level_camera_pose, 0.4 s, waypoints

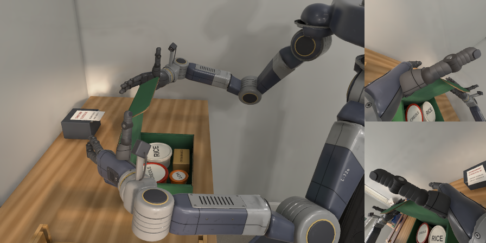R -109 377 902, 4 9 -99, -100 0 -4, 96, tips 123 11 37, 24 129 111, 5 135 117, -9 32 67, -19 34 61. L -126 377 575, 14 9 99, 99 0 -14, 96, tips 123 -11 37, 24 -129 111, 4 -135 117, -9 -32 66, -20 -34 61. Base. Camera 608, 1 48 88, 100 -2 0
R473594475504509401400500496096t500500500i500500500m500500500r500500500l500500500 L468594394514509599599500486096t500500500i500500500m500500500r500500500l500500500 B500500500

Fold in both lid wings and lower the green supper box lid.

R481594469501509400400500499096t500500501r498501501l501500500 L477594399511509599599500489096i500499499r499498503l501500501
